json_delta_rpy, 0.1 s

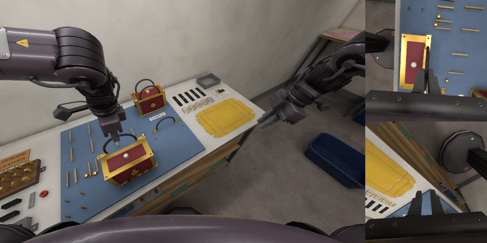R 436 -302 215, 3 34 -94, -100 9 0, 17. L 371 230 219, -9 15 -98, 85 53 0, 7. Base. Head 0 50. Camera 132 -1 587, 64 0 -77, 0 -100 0

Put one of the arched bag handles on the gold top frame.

{"left": {"position": {"x": 0.1, "y": 0.0, "z": -1.5}, "grip": 0.00}}
